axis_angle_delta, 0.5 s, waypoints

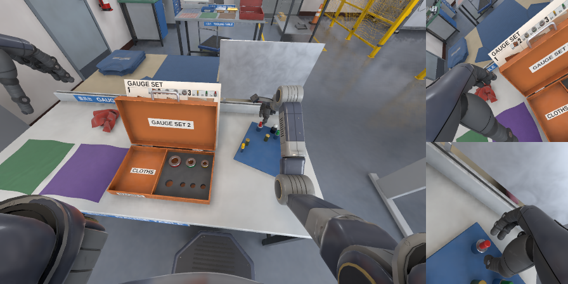R 662 -190 105, -1 0 -100, 100 -1 -1, 35, tips 16 22 124, 24 72 125, 6 72 125, -10 40 66, -22 39 60. L 368 399 413, 0 0 -100, -100 0 0, 96, tips 15 12 123, 21 -106 124, 4 -106 125, -13 -107 122, -28 -104 102. Base. Head 5 52. Camera 108 8 606, 61 5 -79, 9 -100 0

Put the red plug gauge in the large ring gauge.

right position: 1.5 -0.2 -4.4; rotation: -0.20 -0.94 -0.26 0.5; gripper: 3.5; thumb: 0.0 0.0 0.0; ring: 0.0 0.0 0.0; little: 0.0 0.0 0.0
left position: 0.0 0.0 0.0; rotation: 0.76 -0.64 -0.06 0.1
